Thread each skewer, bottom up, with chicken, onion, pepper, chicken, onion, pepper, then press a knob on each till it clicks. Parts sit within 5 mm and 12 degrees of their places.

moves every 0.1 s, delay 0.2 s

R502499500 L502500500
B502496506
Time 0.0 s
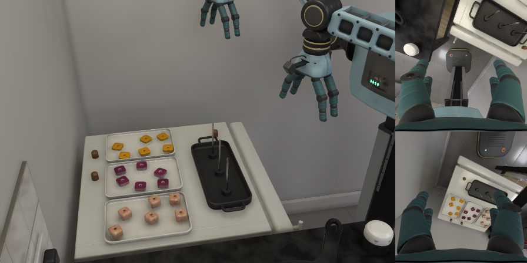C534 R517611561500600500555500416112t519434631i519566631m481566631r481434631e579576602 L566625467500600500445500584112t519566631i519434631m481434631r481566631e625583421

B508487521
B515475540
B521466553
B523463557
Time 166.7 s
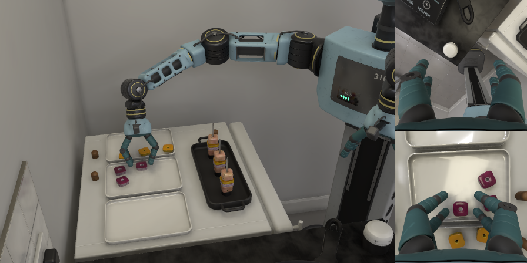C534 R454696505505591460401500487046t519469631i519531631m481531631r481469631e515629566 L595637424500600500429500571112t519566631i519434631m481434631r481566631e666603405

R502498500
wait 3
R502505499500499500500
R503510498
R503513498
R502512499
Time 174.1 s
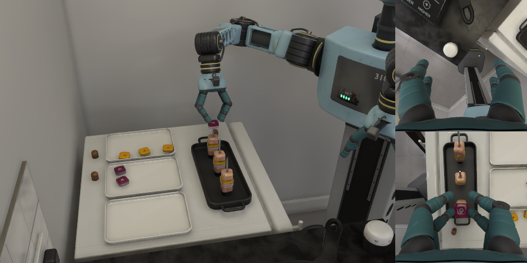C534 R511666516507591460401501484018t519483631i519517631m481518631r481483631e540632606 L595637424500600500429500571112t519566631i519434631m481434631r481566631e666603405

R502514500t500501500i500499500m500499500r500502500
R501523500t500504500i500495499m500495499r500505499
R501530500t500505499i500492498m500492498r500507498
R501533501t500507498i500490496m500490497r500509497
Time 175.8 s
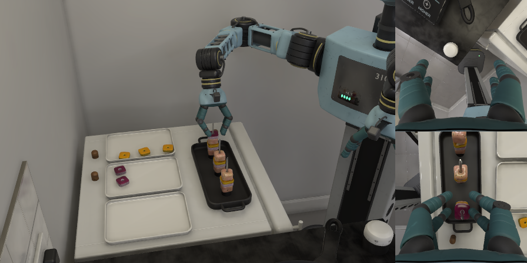C534 R512678516507591460401501484036t519474631i519525631m481534632r481464632e541632607 L595637424500600500429500571112t519566631i519434631m481434631r481566631e666603405

R485449493500514500500m500489500
R466461484500520500500m500492500r500504500
R449483477500524500500
R437507471500527500500
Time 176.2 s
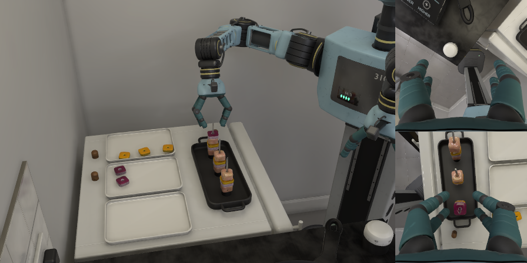C534 R509665515503591460400500494040t519472631i519528631m481531631r481470631e537631604 L595637424500600500429500571112t519566631i519434631m481434631r481566631e666603405

R431522469500530501500
R430530470500532501500
R431533470500533502500
R431534471499533502500e473488452
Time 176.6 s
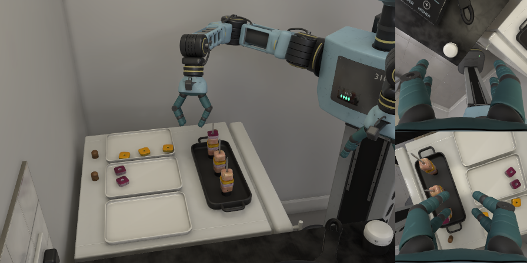C534 R489666507493592461403502523040t519472631i519528631m481529631r481472631e528626594 L595637424500600500429500571112t519566631i519434631m481434631r481566631e666603405

R431535471500532502500
R430534471500531502500
R431534472500530502500
R433535472500528502500
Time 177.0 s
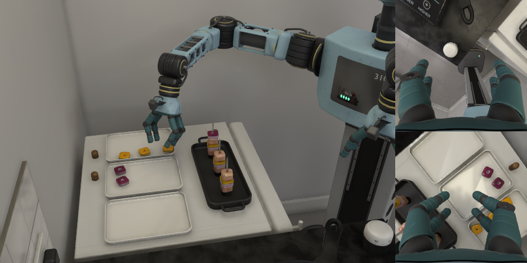C534 R467677498480592466416502554040t519472631i519528631m481528631r481472631e519623578 L595637424500600500429500571112t519566631i519434631m481434631r481566631e666603405

R438535474500525502500
R451534479500519502500
R466532485500514503500
R481526492
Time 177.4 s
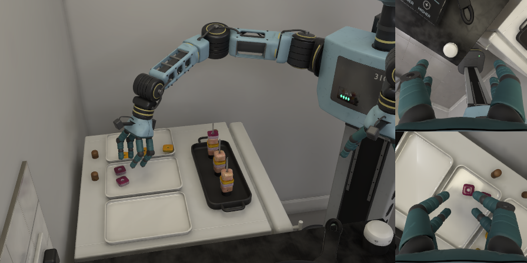C534 R445688490471592474435502576040t519472631i519528631m481528631r481472631e514625557 L595637424500600500429500571112t519566631i519434631m481434631r481566631e666603405

R491519497
R497511500
R500505500500501501500
hold
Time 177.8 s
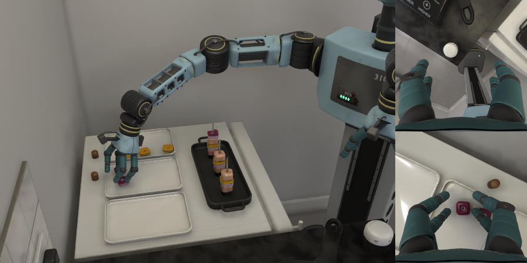C534 R438696487468592477442501582040t519472631i519528631m481528631r481472631e514629549 L595637424500600500429500571112t519566631i519434631m481434631r481566631e666603405

hold
hold
hold
R501505502
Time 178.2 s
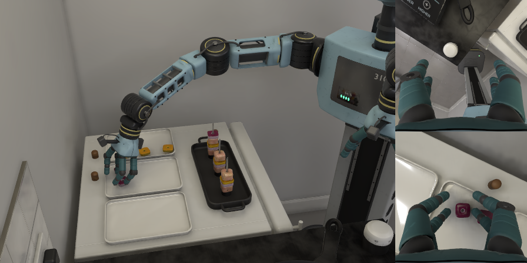C534 R438697487467592477443500582040t519472631i519528631m481528631r481472631e514629548 L595637424500600500429500571112t519566631i519434631m481434631r481566631e666603405

R501510503
R501513503
R501511502500500501500
R501507501
hold
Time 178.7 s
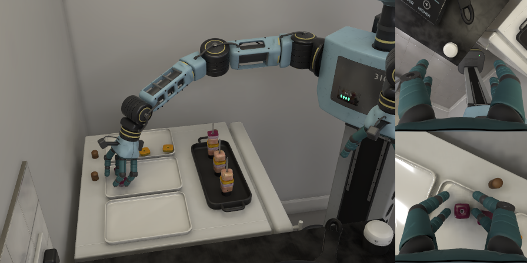C534 R438700488467591477443500582040t519472631i519528631m481528631r481472631e514631548 L595637424500600500429500571112t519566631i519434631m481434631r481566631e666603405

hold
hold
hold
R501502501t500512500i500488500m500488500r500512500
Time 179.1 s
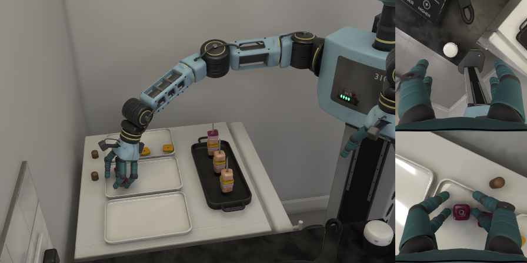C534 R438701488466591477443500582040t519472631i519528631m481528631r481472631e514631548 L595637424500600500429500571112t519566631i519434631m481434631r481566631e666603405

Rt500503499i500496499m500496499r500505499
R501503501t500506499i500490498m500490498r500511498
Rt500508497i500487495m500485495r500516495
Ri500486496m500483495r500517495
Rt500506498
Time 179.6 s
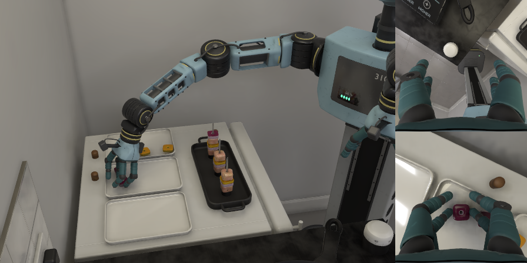C534 R438701488466591477443500582024t519479630i519520630m481523631r481477631e514632548 L595637424500600500429500571112t519566631i519434631m481434631r481566631e666603405

Ri500496499
hold
R501501501
R503493501500501500500
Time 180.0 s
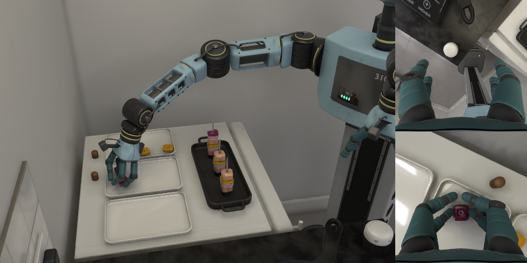C534 R438701488466591477443500582006t519487628i519508627m481522630r481478630e514632548 L595637424500600500429500571112t519566631i519434631m481434631r481566631e666603405

R507483502
R520468503500503500500
R537456506500506500500
R554451509500509500500
R565452511500511500500
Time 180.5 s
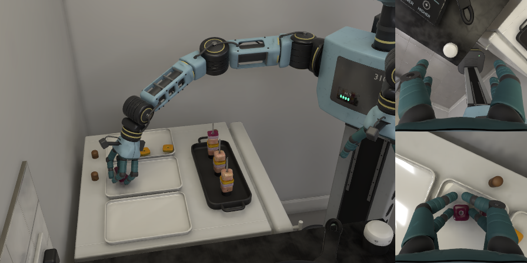C534 R441696488466591478445500583006t519487628i519508627m481522630r481478630e514627555 L594637424500600500429500571112t519566631i519434631m481434631r481566631e666603405

R571454511500512500500e509478544
R573456511500513500500
R574457511500514499500
R574458512500514499500
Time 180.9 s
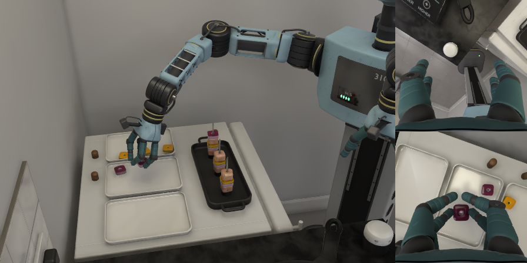C534 R460681491463591481454500589006t519487628i519508627m481522630r481478630e516619570 L595637424500600500429500571112t519566631i519434631m481434631r481566631e666603405

R575460512501514499500
R576463513501514499500
R577471512501513499500
R576480512501511499500
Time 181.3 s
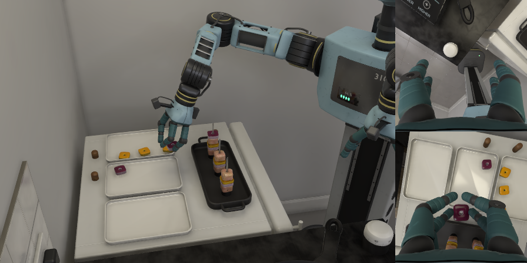C534 R482668494461591486468501595006t519487628i519508627m481522630r481478630e519617577 L595637424500600500429500571112t519566631i519434631m481434631r481566631e666603405

R567491511501509499500
R554500509501507499500e500492495
R535507507
R519510504
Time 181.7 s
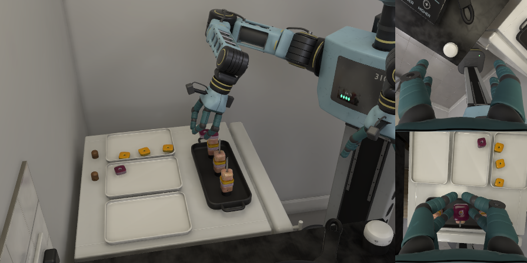C534 R505662497460591491479501598006t519487628i519508627m481522630r481478630e520615578 L595637424500600500429500571112t519566631i519434631m481434631r481566631e666603405

R509508502
hold
R502501501500500500500
hold
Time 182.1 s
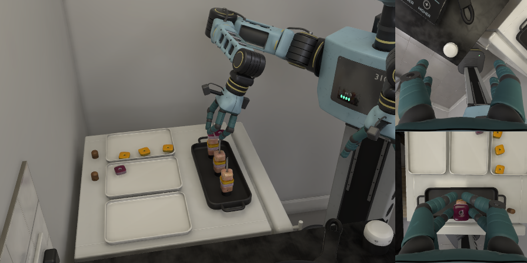C534 R511665498460591493482500598006t519487628i519508627m481522630r481478630e519615577 L595637424500600500429500571112t519566631i519434631m481434631r481566631e666603405

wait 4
R500500500
hold
hold
hold
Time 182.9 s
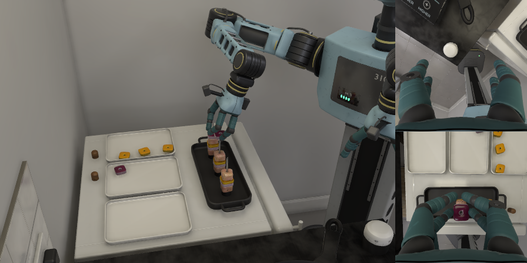C534 R511665498460591493482500598006t519487628i519508627m481522630r481478630e519615577 L595637424500600500429500571112t519566631i519434631m481434631r481566631e666603405

hold
R500501501
R500503501500501500500
R500506501
R500508500
R500510500
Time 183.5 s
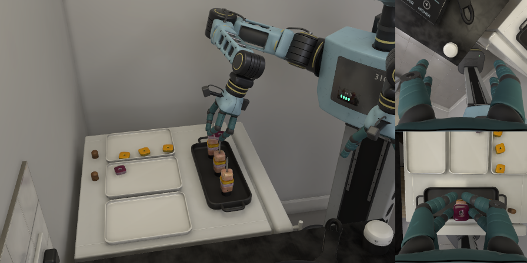C534 R511666498460591493482500598006t519487628i519508627m481522630r481478630e519615577 L595637424500600500429500571112t519566631i519434631m481434631r481566631e666603405

R501511500
R501511501
R501510501
R501509501
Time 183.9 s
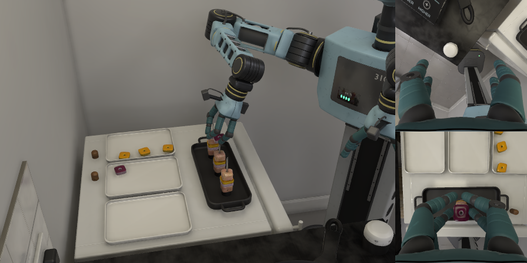C534 R511669498460591493483500598006t519487628i519508627m481522630r481478630e519616577 L595637424500600500429500571112t519566631i519434631m481434631r481566631e666603405

hold
hold
hold
hold
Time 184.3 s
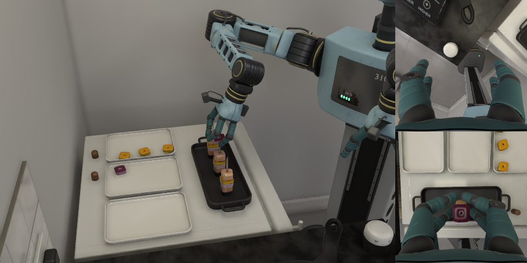C534 R511671498460591493483500598006t519487628i519508627m481522630r481478630e519616577 L595637424500600500429500571112t519566631i519434631m481434631r481566631e666603405

R501500501t500499500i500502500m500487496r500513496
R501498501t500494502i500508503m500494499r500506499
R501493501t500488503i500516504m500502500r500498500
R501488500t500487503i500517504m500505501r500495501
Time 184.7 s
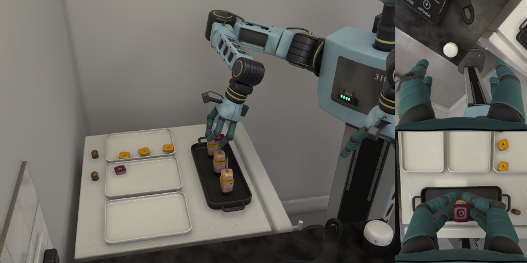C534 R511671498460591493483500598009t519485628i519511627m481523631r481477631e519616577 L595637424500600500429500571112t519566631i519434631m481434631r481566631e666603405

R501482500m500505500r500495500
R501479500
R501484500t500499500r500498500
hold
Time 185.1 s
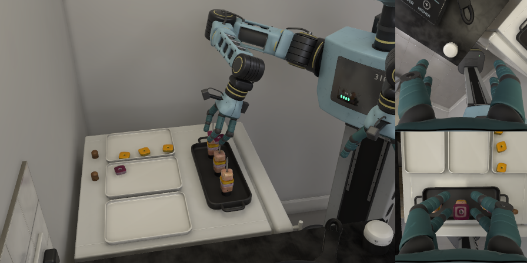C534 R511666498460591493483500598038t519473631i519526631m481527631r481473631e519615577 L595637424500600500429500571112t519566631i519434631m481434631r481566631e666603405

R501496501m500499500
Rm500499500
hold
hold
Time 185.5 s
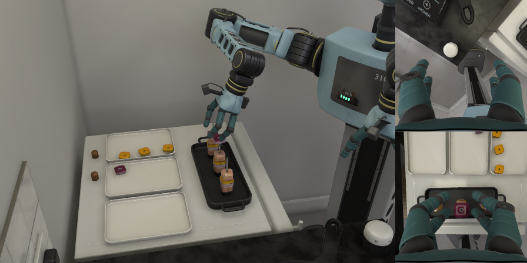C534 R511664498460591493483500598039t519473631i519527631m481527631r481472631e519615577 L595637424500600500429500571112t519566631i519434631m481434631r481566631e666603405

R501501500t500512500i500488500m500489500r500512500
R501502500
R500504500t500511500i500488500m500488500r500512500
R501505501t500503499i500495499m500495499r500505499
R501509501t500503500i500497500m500496500r500504500
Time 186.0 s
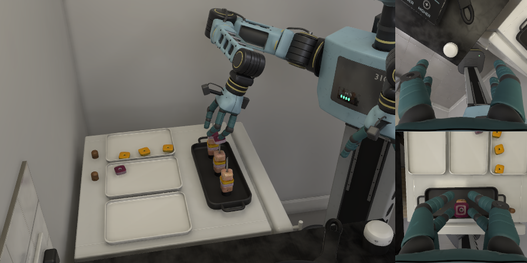C534 R511665498460591493483500598017t519484631i519517631m481518631r481483631e519615577 L595637424500600500429500571112t519566631i519434631m481434631r481566631e666603405

R501515501t500503499i500496499m500497499r500504499
R501524501t500506498i500491497m500493497r500508497
R501534501t500509497i500487495m500488495r500513495
R500537501
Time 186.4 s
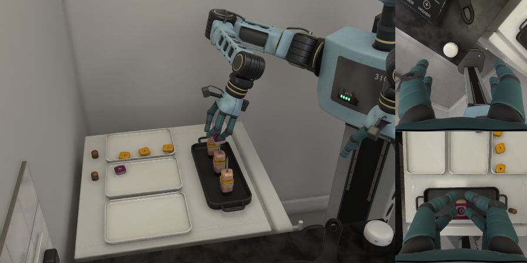C534 R511668498460591493483500598007t519488630i519511630m481514630r481486630e519616577 L595637424500600500429500571112t519566631i519434631m481434631r481566631e666603405

R500533501t500495502i500506502m500503503r500497502e498506497
R501524501i500508503m500506504r500493504
Rt500495502m500507505r500492504
Rm500507504r500491504
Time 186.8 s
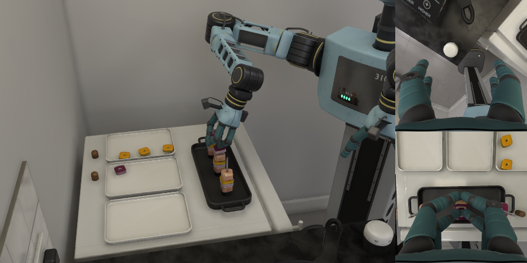C534 R511677498460591493483500599005t519488630i519510630m481509629r481491629e518618576 L595637424500600500429500571112t519566631i519434631m481434631r481566631e666603405

Rm500508504r500491504
Rm500509504r500490504
Rm500510504
Rt500495500i500506500m500517504r500483504
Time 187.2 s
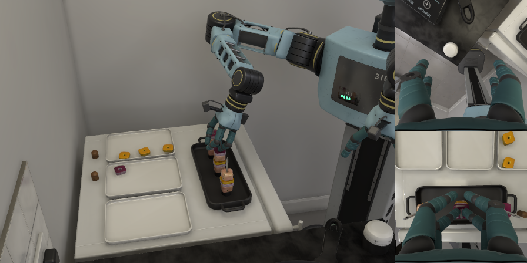C534 R511678498460591493483500598011t519486631i519513631m481509630r481490630e518618576 L595637424500600500429500571112t519566631i519434631m481434631r481566631e666603405

R500502501t500485500i500515501m500529503r500470503
R500497501i500514500m500532502r500467502
R498487501m500531500r500469500
R494474501500499501500m500508499r500497499
R478471502500498501500m500493499r500509499
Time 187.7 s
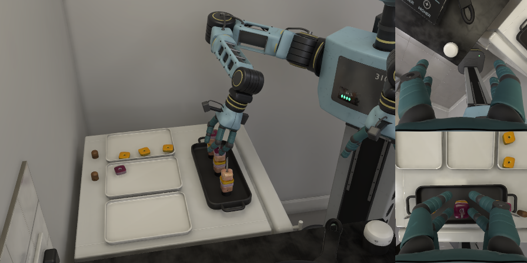C534 R511678498460592493483500598036t519473631i519525631m481533633r481465633e519618576 L595637423500600500429500571112t519566631i519434631m481434631r481566631e666603405

R459476502500496500500m500488500r500512500
R439492502500495500500
R427507503500494500500
R421519503499493501500
